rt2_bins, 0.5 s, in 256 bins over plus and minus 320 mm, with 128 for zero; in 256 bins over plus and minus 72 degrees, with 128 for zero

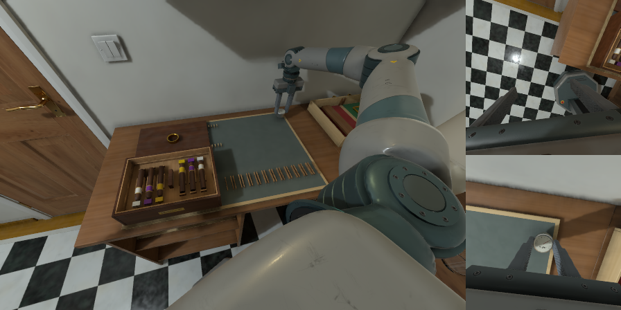R 561 -699 892, 0 0 -100, -42 -91 0, 46. L 483 374 1103, 0 0 -100, 0 -100 0, 128. Base. Head -37 50. Camera 116 -48 1430, 51 -38 -77, -60 -80 0

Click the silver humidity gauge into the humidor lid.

0 143 174 133 128 128 128 183 128 128 128 128 128 128 0 128 128 128 128 128
